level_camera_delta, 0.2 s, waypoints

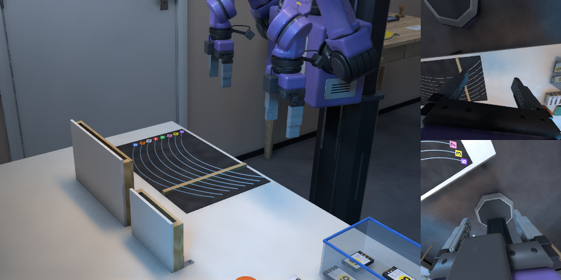R 37 475 1485, 0 100 0, -34 0 94, 94. L 167 438 1050, 0 100 0, 34 0 -94, 94. Camera 613, 1 42 91, 100 -2 0

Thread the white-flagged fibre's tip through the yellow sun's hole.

L500500500500500500460
